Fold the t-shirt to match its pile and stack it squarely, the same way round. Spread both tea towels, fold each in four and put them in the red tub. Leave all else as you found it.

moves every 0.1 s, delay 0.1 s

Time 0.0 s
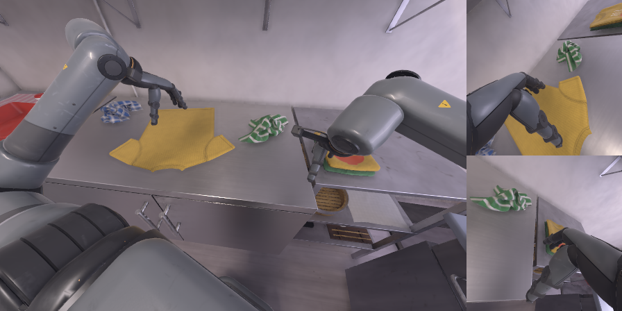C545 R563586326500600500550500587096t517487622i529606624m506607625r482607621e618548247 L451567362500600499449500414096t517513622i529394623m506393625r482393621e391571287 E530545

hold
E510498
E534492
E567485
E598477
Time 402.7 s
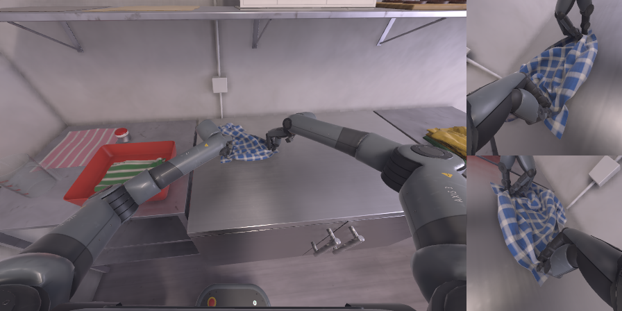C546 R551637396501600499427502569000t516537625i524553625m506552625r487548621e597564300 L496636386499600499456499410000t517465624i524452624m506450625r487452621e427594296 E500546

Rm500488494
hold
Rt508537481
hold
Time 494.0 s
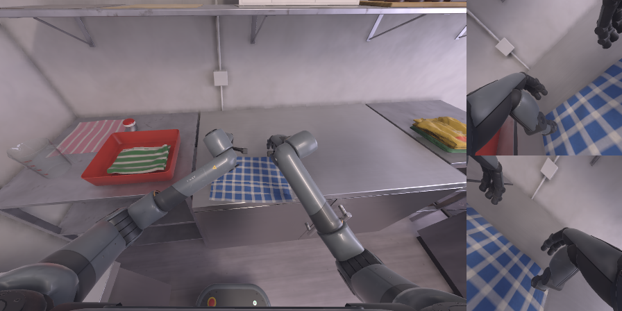C546 R547624373498598519489481598061t517508624i527585625m506586625r484586621e581618264 L498624376501598519491519402060t517492624i527415625m506414624r484414621e429606285 E500546

R497507516503498501500i500502500m500502500r500502500 L504507515503501499500i500498500m500498500r500498500
R497507514503498500500t500498500i500502500m500502500r500502500 L504506514503500500500t500502500i500498500m500498500r500498500
R497506512503498500500 L503506512503500500500
R498505510 L502506510
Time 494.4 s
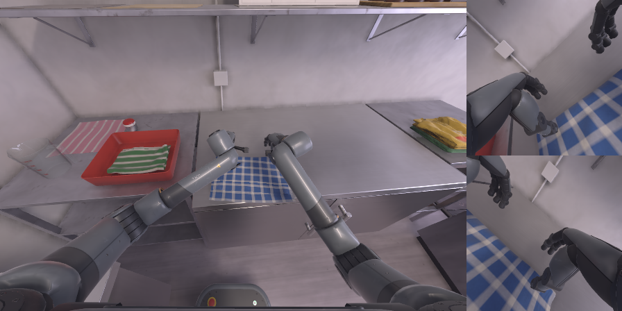C546 R545627380497597523486477596066t516506624i527588625m506588625r484588621e580617267 L500627383502597523491523403065t516494624i527412625m506412624r484412621e432605287 E500546

R499503505 L501503505501501499500
R500501501501500500500
hold
L500499500
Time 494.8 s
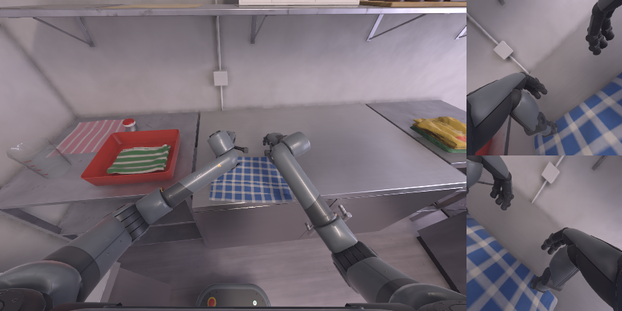C546 R545628382497597524486475596067t516506624i527588625m506589625r484589621e579617268 L501628385503597524490524404066t516494624i527412625m506412624r484411621e433605287 E500546

L500500500
R500503500 L501503500
R500505500 L500505500
R500507500 L500507500
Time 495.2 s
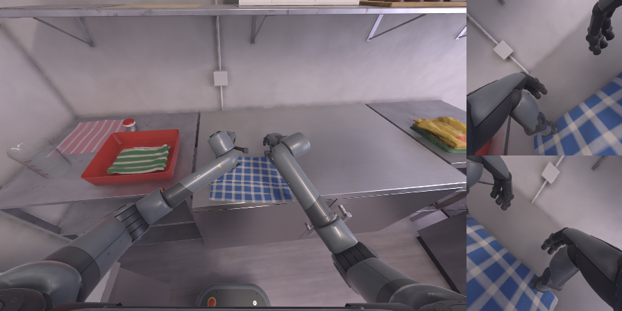C546 R545629382497597524486475596067t516506624i527588625m506589625r484589621e579617268 L501629385503597524490524404066t516494624i527412625m506412624r484411621e433605287 E500546

R500509500 L500508500
R500510499 L500509499
R500509500 L500509499
R499507500 L500508500
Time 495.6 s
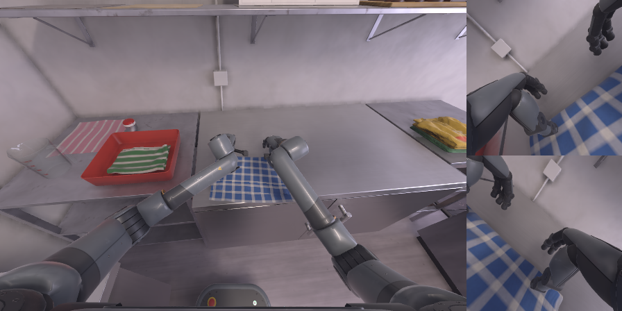C546 R545633382497597524486475596067t516506624i527588625m506589625r484589621e579618266 L501632385503597524490524404066t516494624i527412625m506412624r484411621e433606286 E500546

R499506500 L500506500
R500504500 Lt501501500
Rt501499500
Rt501498500
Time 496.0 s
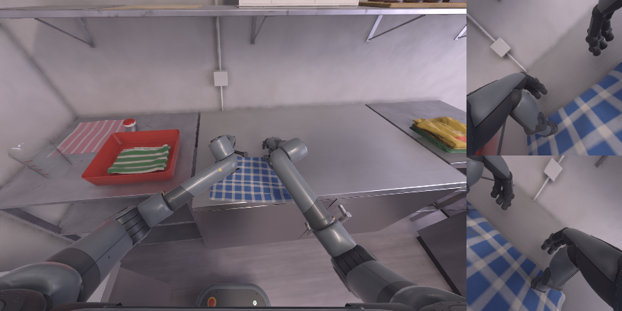C546 R545634383497597524486475596066t516506624i527588625m506589625r484589621e579618267 L501633386503597524490525404065t516494623i527412625m506412624r484411621e434607286 E500546

L500504501
R500504500 L500504500t501503500
R500504496t502497500 L500504496e496501498
R500504492 L500504492e494502496
R500503488 L499504487
R501503486t501496500 L499504485t501504500
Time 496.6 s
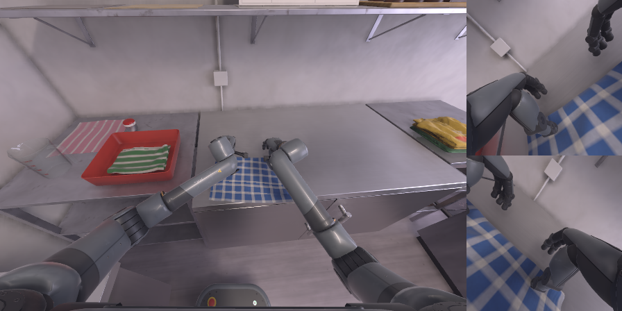C546 R545634381497597524486475596066t517506624i527588625m506589625r484589621e579619265 L501633384503597524490524404065t516494623i527412625m506412624r484411621e432607286 E500546

R501504485 L500505483t501504500
R500504484t500496500 L500505481t501505500
R500504482 L500505480
R500504481t500496500 L500505479
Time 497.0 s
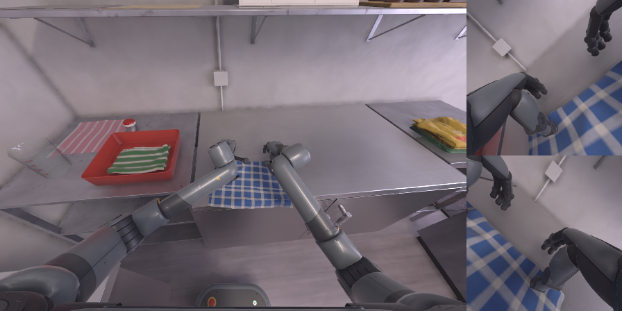C546 R545634374496597525486475596066t518506624i527588625m506589625r484589621e580621260 L501633377503597524490525404065t517493624i527412625m506412624r484411621e430610282 E500546

R501504481 L499505478t501505500
R501504480t499496500e507503482 L499505478
R500504480 L499505478t501506500
R500504481 L500505478500500501500t500505500e492504488
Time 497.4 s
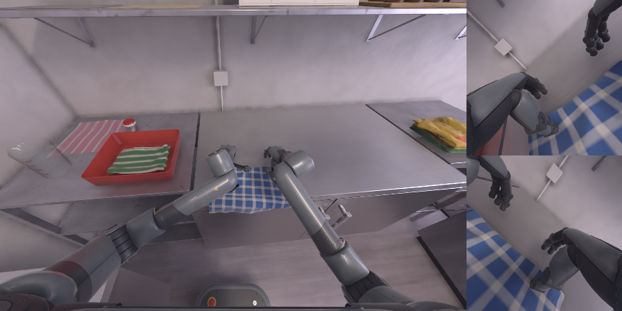C546 R545634367496597525486475596067t518505624i527588625m506589625r484589621e582622253 L501633369503597524490525404066t517494624i527412625m506412624r484411621e427613277 E500546

R500504482t500496499 L500505480e492503489
R501504483 L500505481e494505489
R501504484 L499506482e495505489
R500503486 L499506484
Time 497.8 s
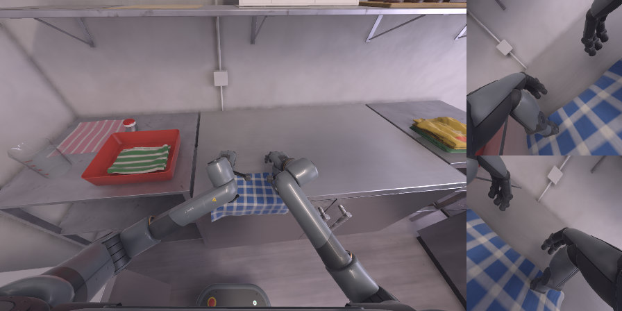C546 R545634358497597525486475596068t516504623i527588625m506589625r484589621e583623246 L501633359503597525490525404067t517496624i527412625m506412624r484411621e425614272 E500546

R500503488 L500505486
R501503490t501498500 L500505489
R501503494 L499505494
Lt500505499
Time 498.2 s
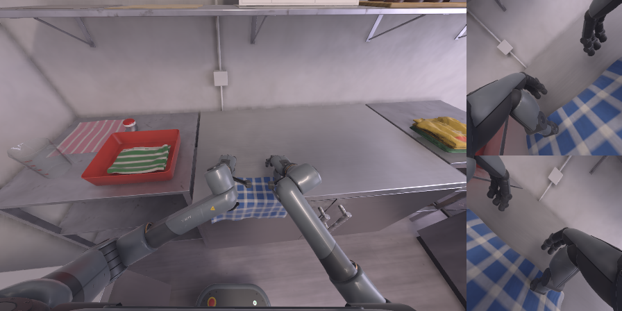C546 R545634353497597525486475596069t517504623i527588625m506589625r484589621e584623240 L501633353503597524490524404067t517495624i527412625m506412624r484411621e424616269 E500546

Rt500499501
hold
hold
R500504500 Lt500503500
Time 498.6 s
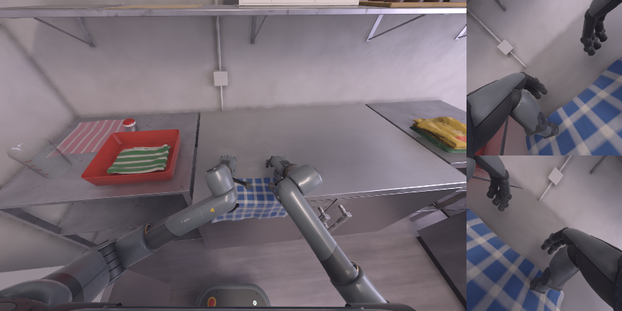C546 R545634352497597524486475596068t517504624i527588625m506589625r484589621e584623240 L501633352503597524490524404068t517496623i527412625m506412624r484411621e423616268 E500546

L500505500
hold
Rt501499499
Lt500502500
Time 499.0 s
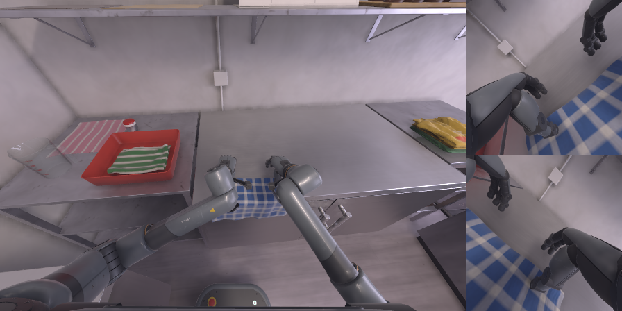C546 R545634352497597524486475596068t516504624i527588625m506589625r484589621e584623240 L501633352503597524490524404068t517496623i527412625m506412624r484411621e423616269 E500546

hold
L499505500
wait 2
Lt501502500
hold
R501503503t501500501 L500505503
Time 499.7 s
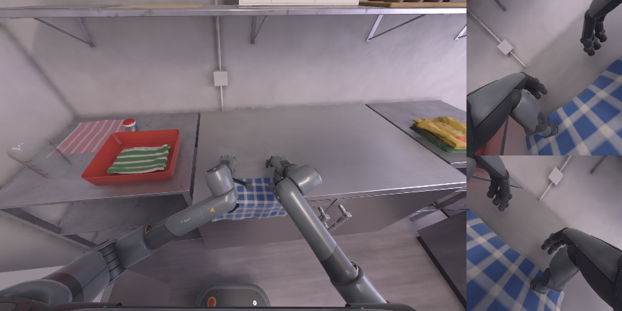C546 R545634352497597524486475596068t517504623i527588625m506589625r484589621e584623240 L501633352503597524490524404067t517496623i527412625m506412624r484411621e423616268 E500546

R503503507 L502505507
R504503512500499500500 L503505512t501501500
R505504516 L505505516
R507504518t500502500 L505505518501501500500t501498501
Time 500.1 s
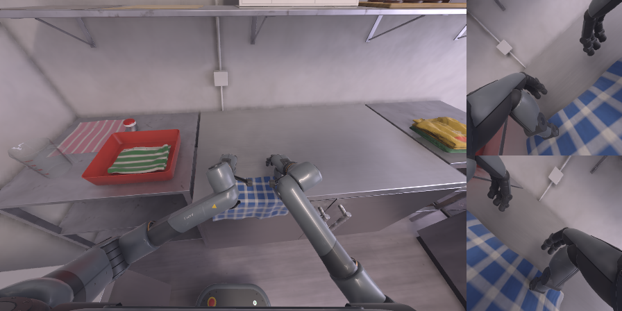C546 R546634356496597524485476596069t518503624i527588625m506589625r484589621e584623243 L502633356503597524490524403071t516499623i527412625m506412624r484411621e425615271 E500546

R507504518 L505505519t501497501
R507504520501499500500t499503500 L506505521t502496501
R508504522 L507506522501501500500t502495500
R509504523500499500500 L507506523t502495500
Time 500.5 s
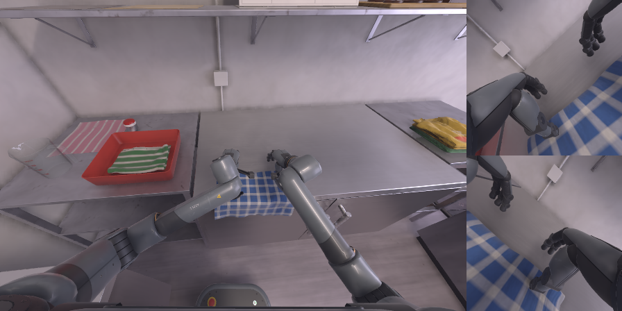C546 R548634363496597524484476596068t517504624i527588625m506589625r484589621e585622249 L505633363503597524489524404070t516498624i527412625m506412624r484411621e429614275 E500546

R508504523500499500500 L507505523t502495500e507493513
R508504523 L506505524501501500500
R508504523501499500500 L506505523
R508504522 L506505522
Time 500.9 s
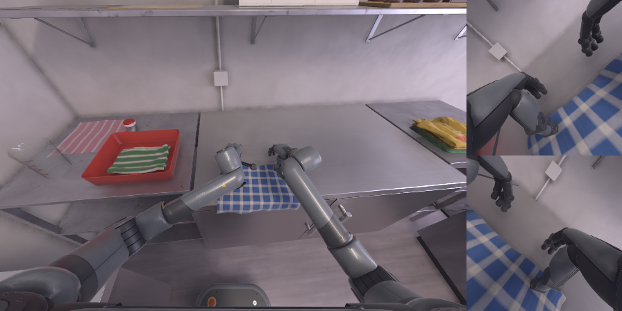C546 R551634372496597524483476596067t517505624i527588625m506589625r484589621e586620256 L508633372503597524487524404066t518494623i527412625m506412624r484411621e432611281 E500546

R508504521501499500500 L507504522501501500500t500499501
R507504520t499502500 L506504520
R507504518 L505504518t500500501
R506504516500499500500 L504505516
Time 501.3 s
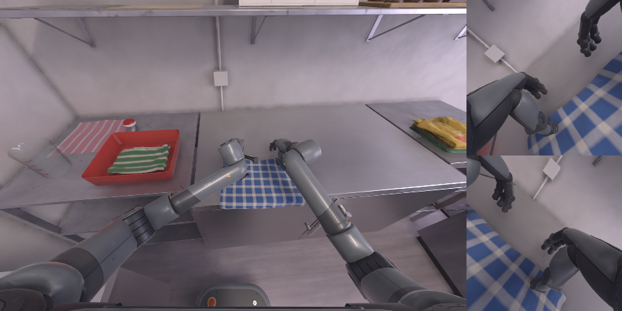C546 R554634380495597524482476595067t517505624i527588625m506589625r484589621e586617263 L511633380503597524486524404065t517494624i527412625m506412624r484411621e437608286 E500546

R505504514 L504505514t501500500
R504504510 L503505511
Lt501500499
Rt501500500
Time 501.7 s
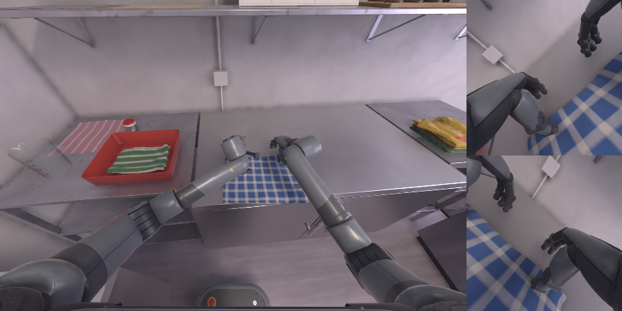C546 R555634385495597524481476595066t516506624i527588625m506589625r484589621e586615267 L513633385503597524486524404066t517495624i527412625m506412624r484411621e441606289 E500546

hold
hold
Rt500499500 L499504501
R500504499t500499500 L499504499500501500500t501500501 B502500500
R500504496 L500504496 B505500500
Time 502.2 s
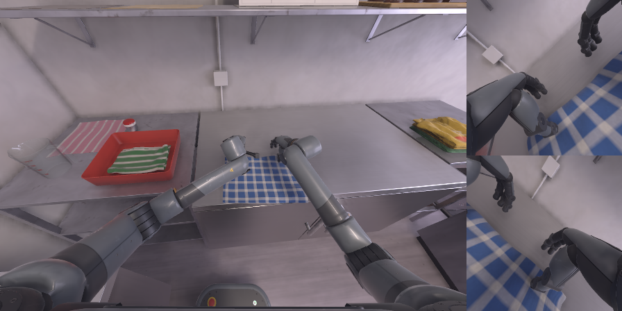C546 R555634385495597524481476595066t517506624i527588625m506589625r484589621e586615267 L513633385504597524486524404066t517494623i527412625m506412624r484411621e441606289 E500546

R501504494 L500504494 B507500500
R501504492t501498500 L499505492t500502500 B509500500
R501504490 L499505490 B511500500
R501504488 L500505489 B513500500
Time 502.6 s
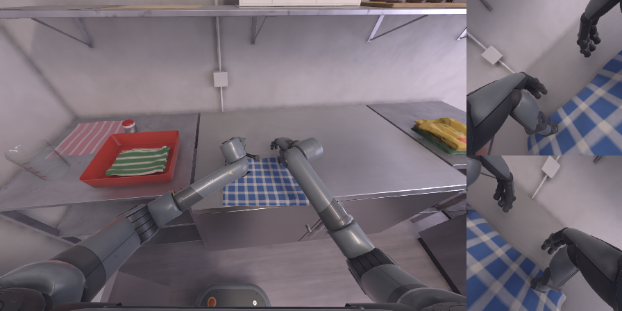C546 R555634381495597524481476595066t517506623i527588625m506589625r484589621e587616264 L513633381504597524485524404066t517494624i527412625m506412624r484411621e439607287 E500546

R501504487 L500505487 B514500500
R500504486 L499505486e492505492 B514500500
R500504485 L499505485e492505492 B515500500
R501504485t500498500 L500505485t501502500e493506491 B515500500
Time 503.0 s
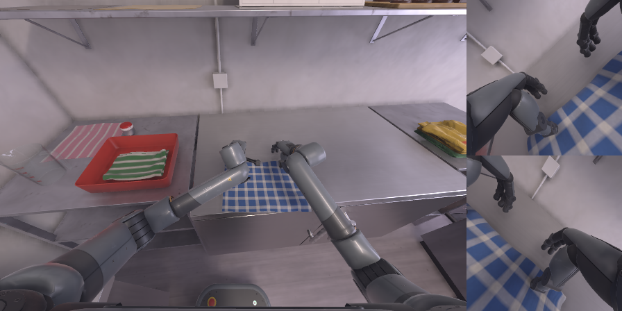C546 R555634375495597524481475595067t517505623i527588625m506589625r484589621e588618259 L513633375504597524485524404066t517495624i527412625m506412624r484411621e437609284 E500546

R501504485t501498500 L500505485 B515500500
R500504486 L500505486 B515500500
R500504487 L500505487 B514500500
R501504488 L500505488 B512500500
